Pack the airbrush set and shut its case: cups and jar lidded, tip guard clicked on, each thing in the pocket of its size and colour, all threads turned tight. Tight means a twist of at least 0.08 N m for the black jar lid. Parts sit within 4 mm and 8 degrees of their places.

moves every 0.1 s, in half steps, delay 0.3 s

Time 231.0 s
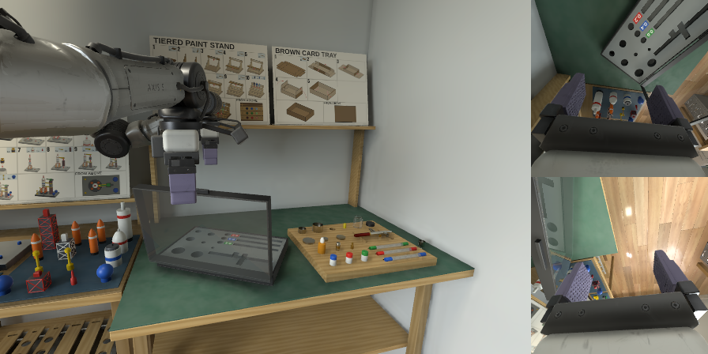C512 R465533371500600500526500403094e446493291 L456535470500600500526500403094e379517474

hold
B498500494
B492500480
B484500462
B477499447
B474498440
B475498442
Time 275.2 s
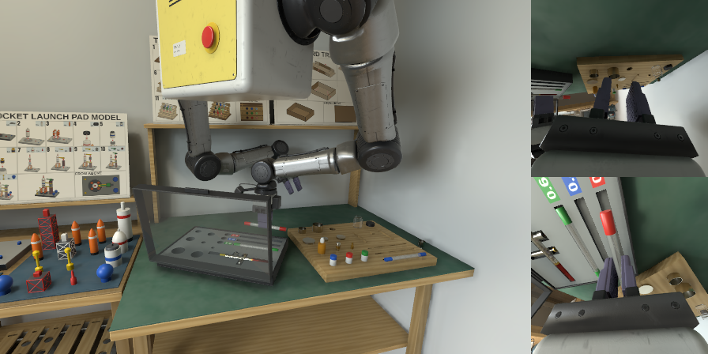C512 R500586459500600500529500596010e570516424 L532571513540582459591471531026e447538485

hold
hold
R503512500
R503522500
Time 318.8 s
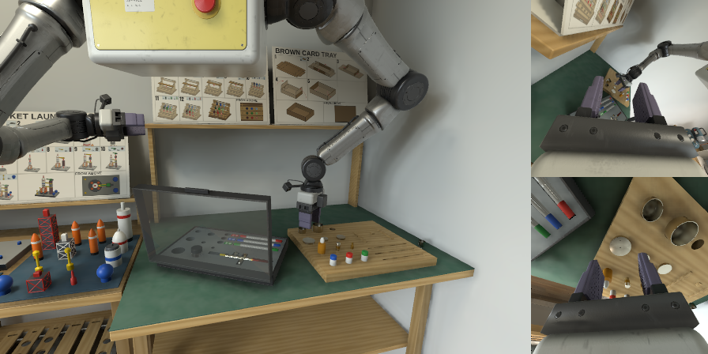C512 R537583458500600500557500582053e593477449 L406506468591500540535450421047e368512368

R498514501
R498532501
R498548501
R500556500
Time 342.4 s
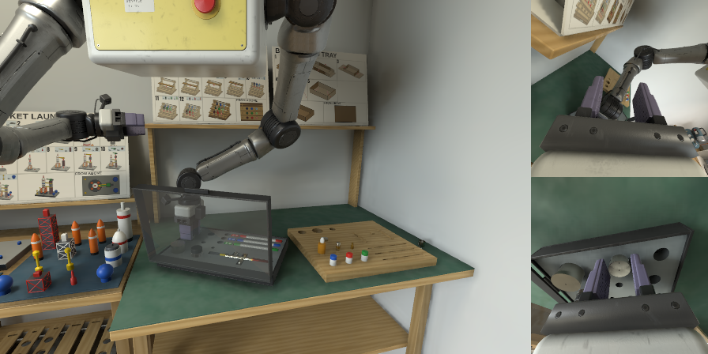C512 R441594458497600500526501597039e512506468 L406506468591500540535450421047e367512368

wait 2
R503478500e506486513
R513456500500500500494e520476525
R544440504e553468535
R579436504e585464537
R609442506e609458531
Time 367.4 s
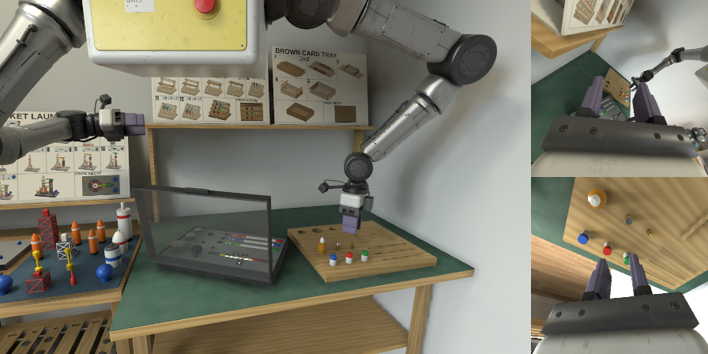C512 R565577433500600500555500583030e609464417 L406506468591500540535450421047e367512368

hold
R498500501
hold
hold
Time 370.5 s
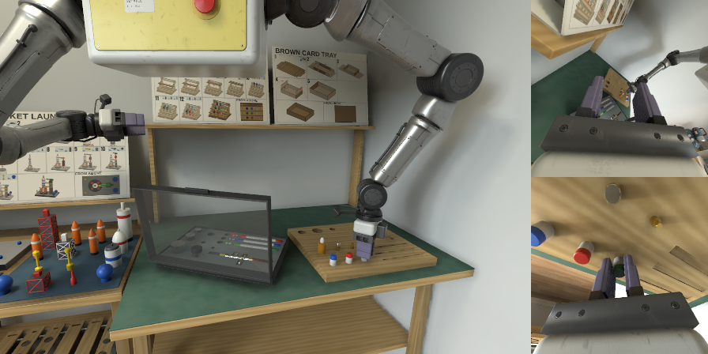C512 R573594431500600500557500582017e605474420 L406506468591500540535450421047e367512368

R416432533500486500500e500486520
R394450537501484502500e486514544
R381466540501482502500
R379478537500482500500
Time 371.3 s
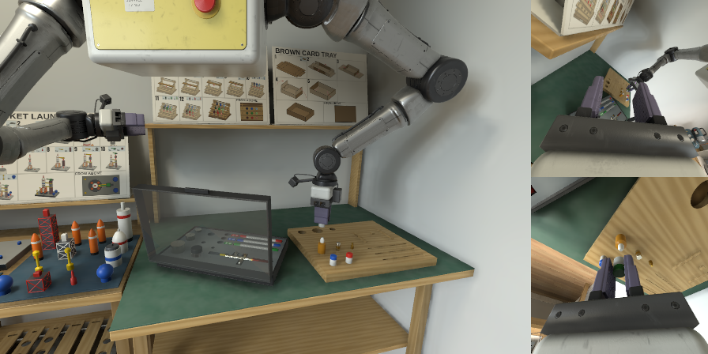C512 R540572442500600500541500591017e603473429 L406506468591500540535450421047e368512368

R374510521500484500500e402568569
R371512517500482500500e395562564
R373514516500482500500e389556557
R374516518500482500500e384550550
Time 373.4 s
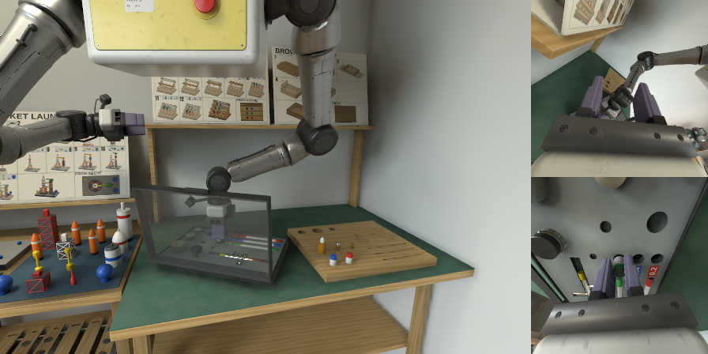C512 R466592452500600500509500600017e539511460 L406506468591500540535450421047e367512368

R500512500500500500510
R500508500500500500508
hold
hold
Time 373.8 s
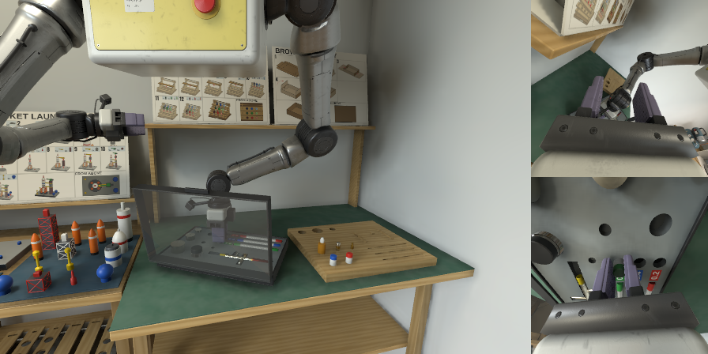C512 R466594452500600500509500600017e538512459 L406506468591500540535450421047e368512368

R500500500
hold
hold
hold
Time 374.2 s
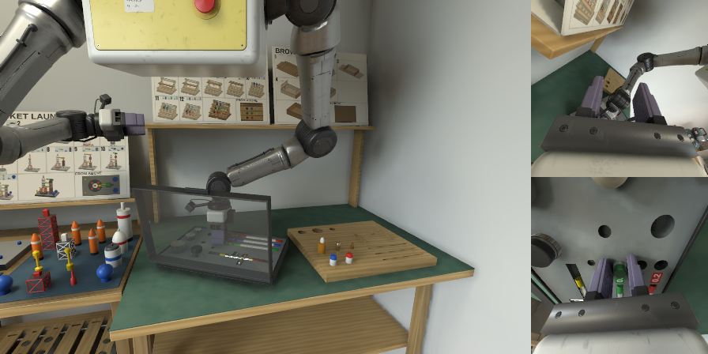C512 R466595452500600500508500600025e538512459 L406506468591500540535450421047e367512368

hold
R500480500
R504458499500500500505
R531438494
R560428486499502498500e571466513
R591436480499506498500e595460501
R610454475500506500500e610458482
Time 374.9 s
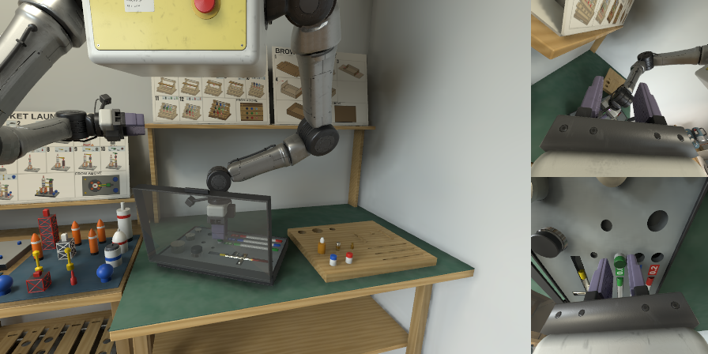C512 R467589452500600500509500600025e540511460 L406506468591500540535450421047e367512368

R621470469500506500500e616456467
R623476469500506500500e616450457
R623482469500506500500e612446448
R625486468500506500500e605440440
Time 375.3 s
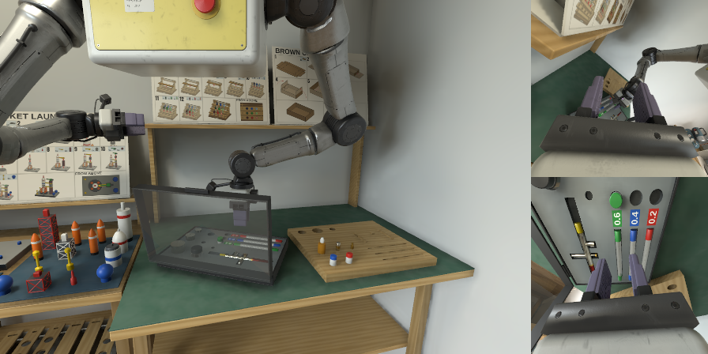C512 R487577447500600500512500599030e559503460 L406506468591500540535450421047e367512368

R625492468499506498500e599436435
R623496469499508498500e591434428
R622502468500508500500e582432426
R622506465500506500500
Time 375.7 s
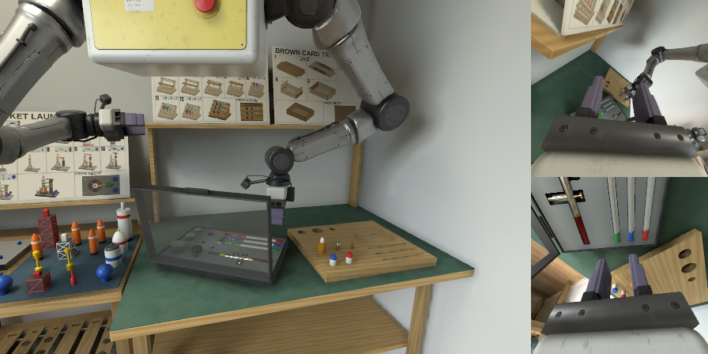C512 R513573441500600500516500599030e583491449 L406506468591500540535450421047e368512368

R620514464500506500500
R614520464500506500500
R596528470500504500500
R577532478500504500500
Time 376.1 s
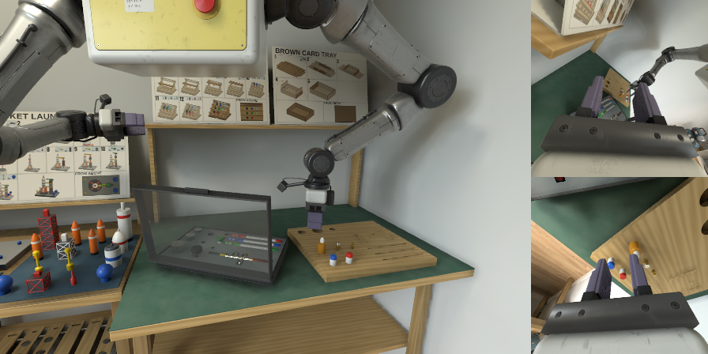C512 R540574434500600500522500598030e600477433 L406506468591500540535450421047e367512368

R547532486e506498475
R525526493
R508516497
hold
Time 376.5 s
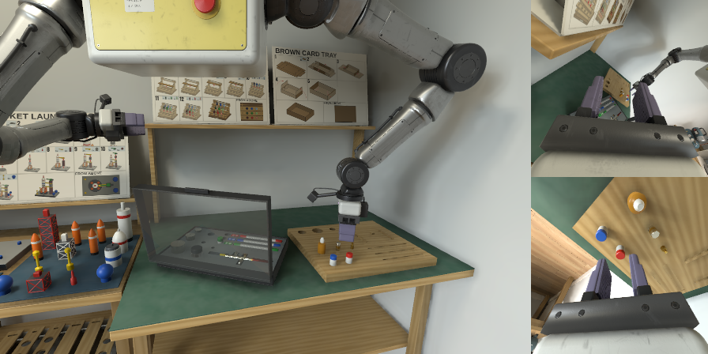C512 R559580428500600500525500597030e607468421 L406506468591500540535450421047e367512368

R500500500
hold
R500502500
R500512500
R498526501
R498538501
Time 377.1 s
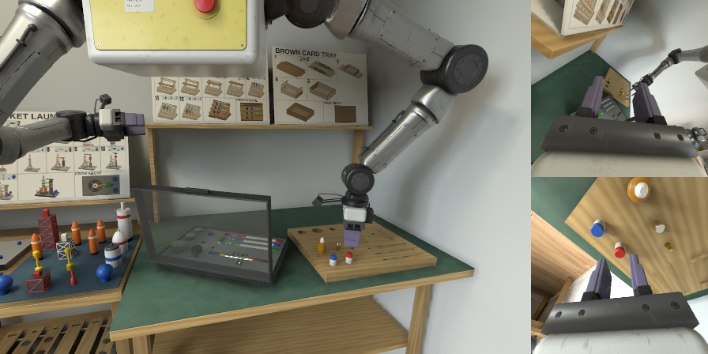C512 R561583427500600500525500597030e607470420 L406506468591500540535450421047e368512368

R500544500
R502538499
R500526500
R500512500
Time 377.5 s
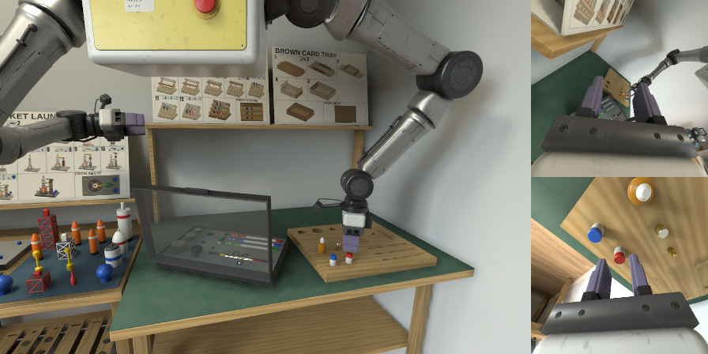C512 R561588427500600500525500597030e605473421 L406506468591500540535450421047e368512368

hold
hold
R500500500500500500483
hold
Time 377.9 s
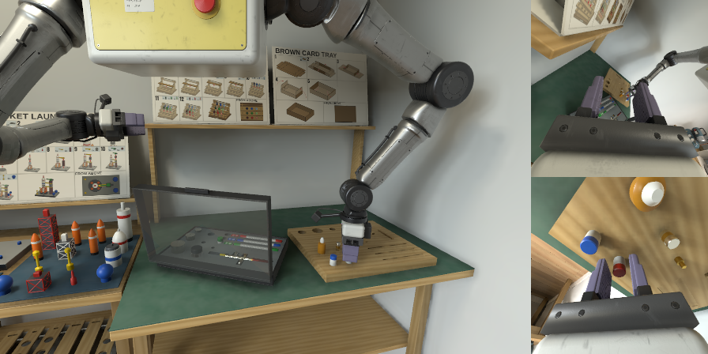C512 R561594427500600500525500597030e603478423 L406506468591500540535450421047e368512368

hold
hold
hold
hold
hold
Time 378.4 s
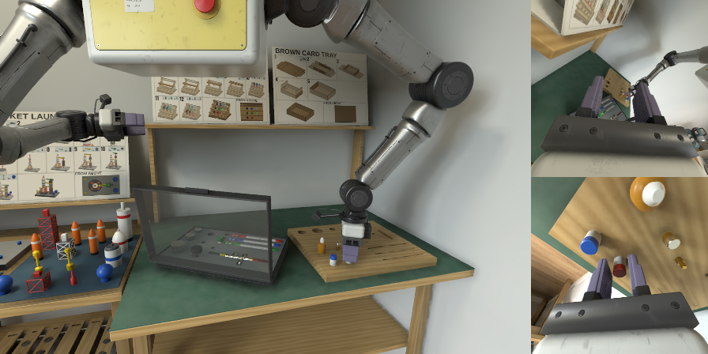C512 R561594427500600500525500597023e603478423 L406506468591500540535450421047e368512368

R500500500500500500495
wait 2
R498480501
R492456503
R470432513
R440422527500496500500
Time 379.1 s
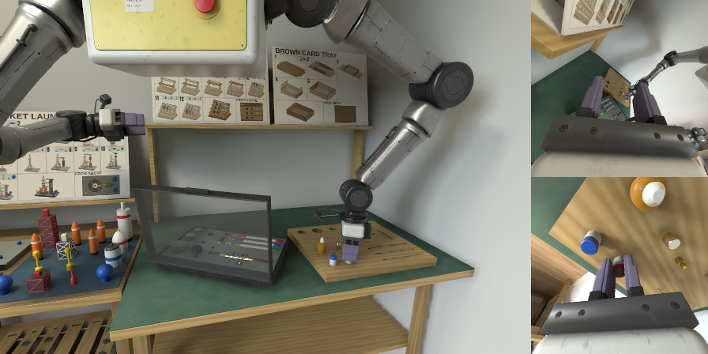C512 R561594427500600500525500597017e603478423 L406506468591500540535450421047e368512368

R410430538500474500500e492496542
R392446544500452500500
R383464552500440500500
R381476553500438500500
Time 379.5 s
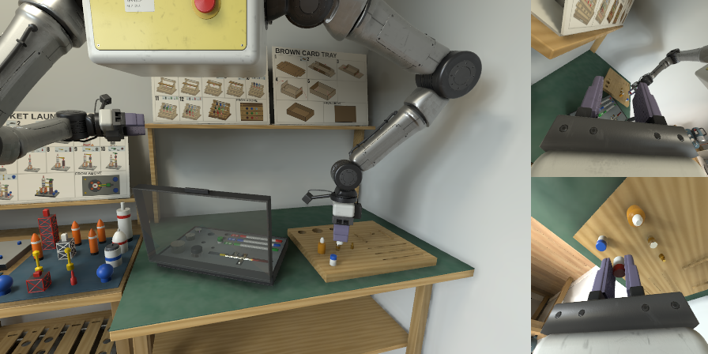C512 R552579431500600500522500598018e606472422 L406506468591500540535450421047e368512368

R379484557500436500500e421542616
R379492557500438500500e406536620
R381500558500438500500
R381506556498438501500
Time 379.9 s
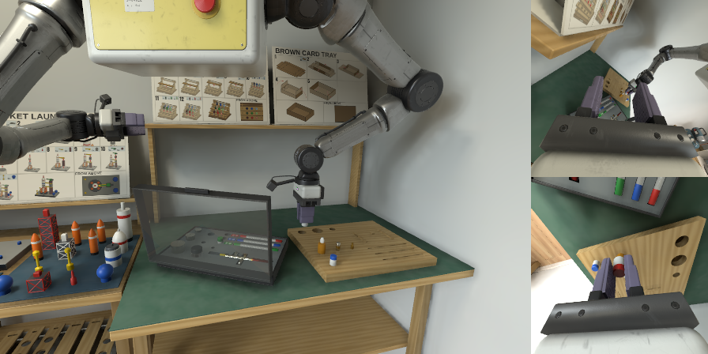C512 R527572442500600500478500598017e597479440 L406506468591500540535450421047e368512368

R379514557500438500500
R381520556500440500500
R382530550500440500500
R389540544500442500500e370508554
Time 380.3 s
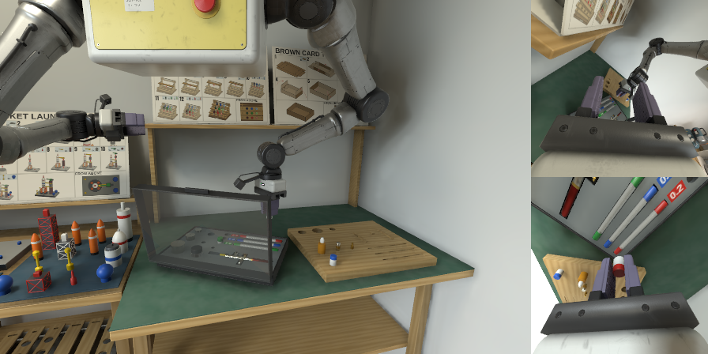C512 R501572454500600500436500577017e575485464 L406506468591500540535450421047e368512368

R409550536501448502500e396522523
R436554525501458502500e431534496
R466548512500472500500e459532487
R485536504500486500500e477522490
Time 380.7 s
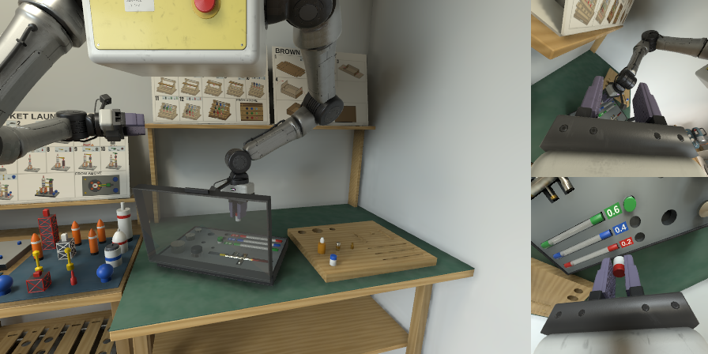C512 R476580464500600500409500542017e546488479 L406506468591500540535450421047e368512368

R498520501e491510495
R502508499
hold
hold
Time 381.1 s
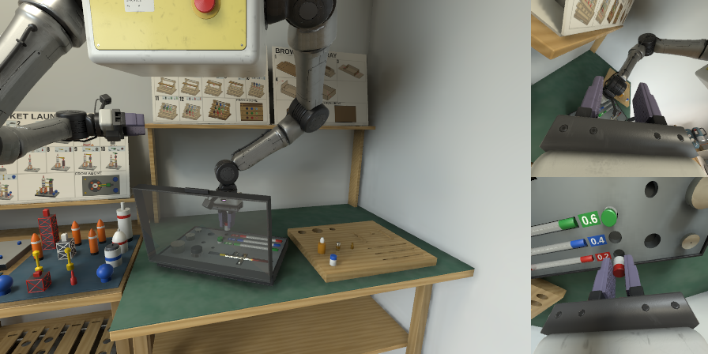C512 R470589467500600500403500525017e535494478 L406506468591500540535450421047e368512368

R500508500
R500516500
R499516498
R500510500
R500510500
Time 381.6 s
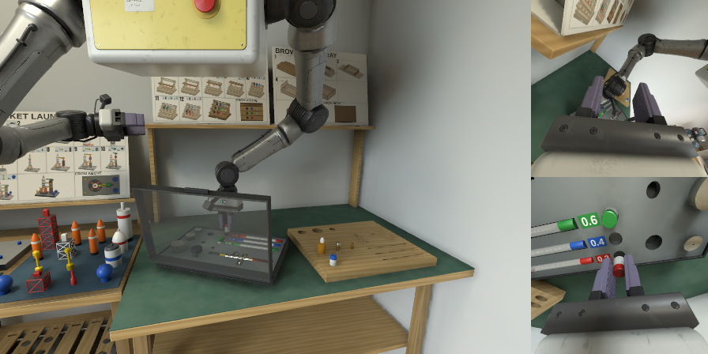C512 R470590467500600500403500526017e534495477 L406506468591500540535450421047e368512368

R500514500
R500514500
R500512500501500502510
R500508500501500502508
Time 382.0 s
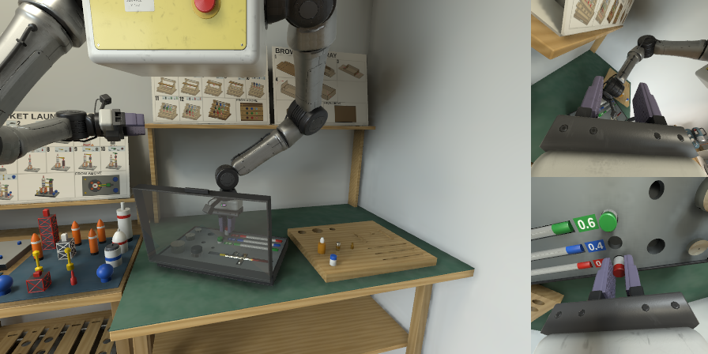C512 R470593467500600500403500526017e533496476 L406506468591500540535450421047e368512368

R502504499500500500500e507510492
Re507508492
hold
hold
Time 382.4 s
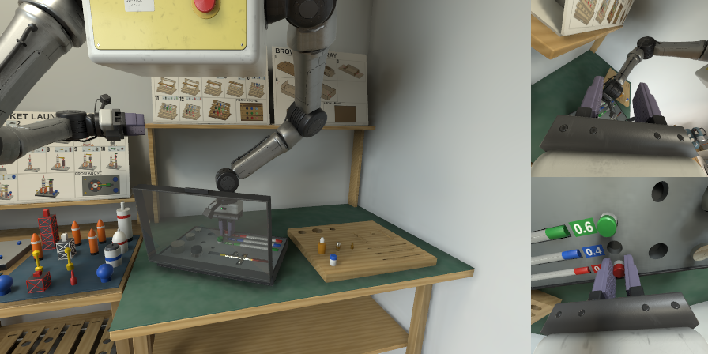C512 R470595467500600500403499526017e533498475 L406506468591500540535450421047e368512368

hold
hold
hold
hold
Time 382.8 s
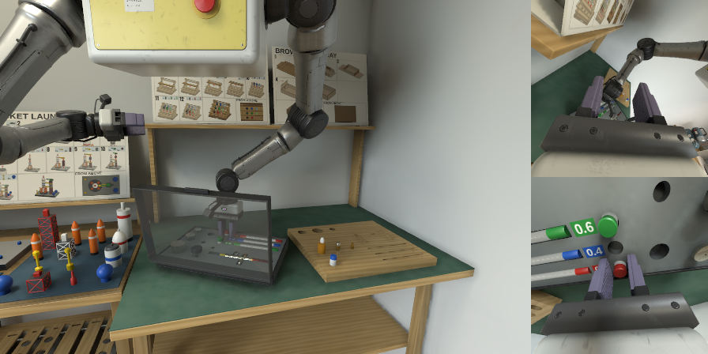C512 R470596467500600500403500525025e534499474 L406506468591500540535450421047e368512368

R500478500
R506454498500500500505
R532434492500502500500
R565428479500506500500
R596444467499506498500
R616468457499506498500
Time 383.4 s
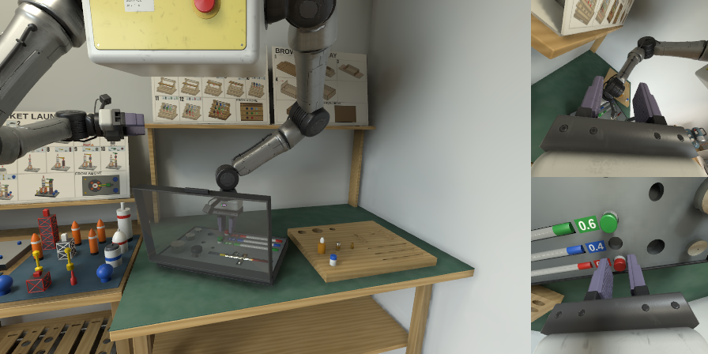C512 R470591467500600500403500525025e536497476 L406506468591500540535450421047e368512368

R623482446500508500500e628486440
R624488441500508500500e629492419
R620492436499508498500e624492402
R617492436499508498500e614478403
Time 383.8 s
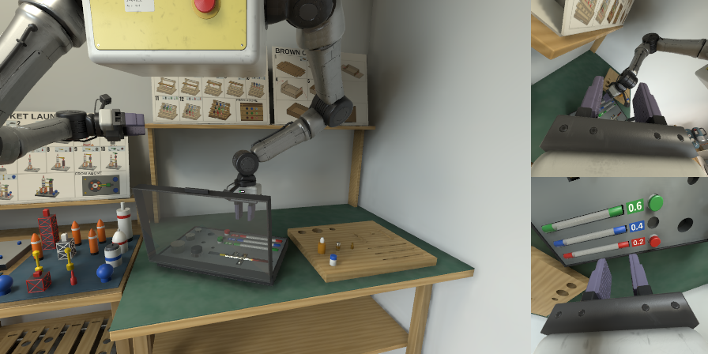C512 R488579461500600501404500529030e556489475 L406506468591500540535450421047e368512368

R618494430500508500500e607470393
R615496430500506500500e597462391
R611500428500506500500e583458389
R607504429500506500500e569456390
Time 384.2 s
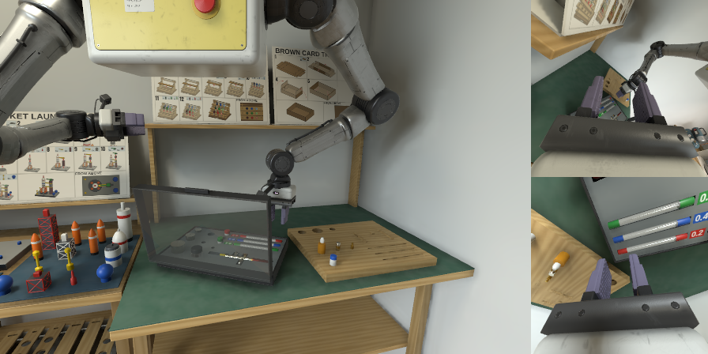C512 R514576447500600500406500535030e582486455 L406506468591500540535450421047e367512368

R590514434500506500500
R569524446500504500500
R540532466
R519530482
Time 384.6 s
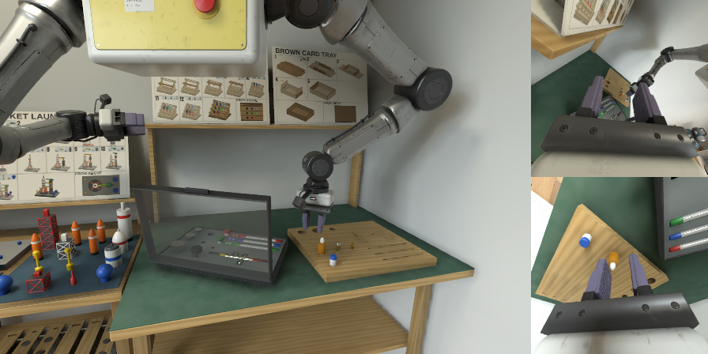C512 R538576432500600500408500540030e601477432 L406506468592500540535450421047e367512368

R505518496
hold
hold
R500500500
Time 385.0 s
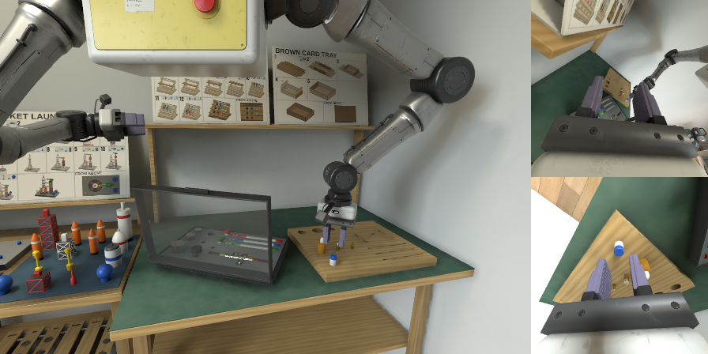C512 R549582424500600500409500541030e604475424 L406506468591500540535450421047e368512368

R500504500
R500514500
R498526501
R501538502
R500544500
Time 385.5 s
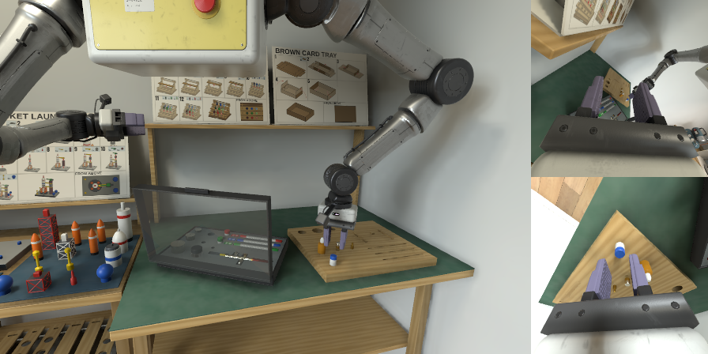C512 R549583424500600500409500541030e603476424 L406506468591500540535450421047e368512368

R500538500
R500524500
R500512500
hold
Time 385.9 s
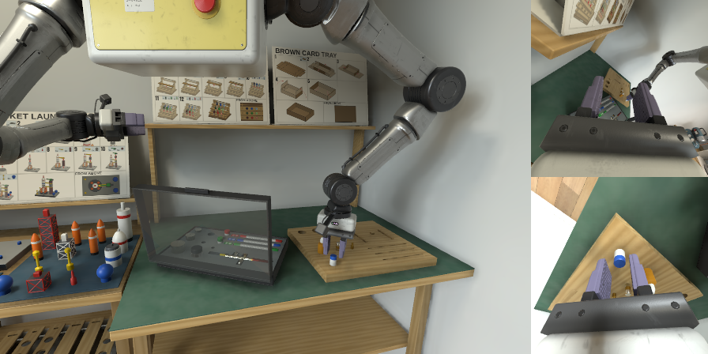C512 R549591424500600500409500541030e601481426 L406506468591500540535450421047e368512368

hold
R500498500500502500482
R500500500
hold
